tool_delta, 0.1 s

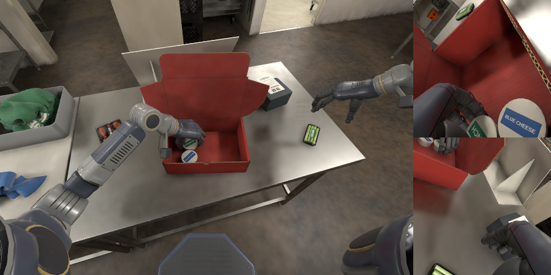R 421 461 417, 0 100 0, -87 0 50, 93, tips 15 -7 124, 20 100 126, 4 100 125, -12 101 122, -28 101 104. L -59 582 372, -4 99 13, -96 0 -28, 48, tips 15 -11 124, 21 -74 125, 4 -75 125, -13 -70 122, -28 -69 110. Base. Head 0 55. Camera 605, 0 82 57, 100 0 0

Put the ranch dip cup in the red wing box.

R500500500500500500499m500500500r500499500l500500500 L500500500500500500507t500505500i500493500m500493500r500492500l500491500 B500500500
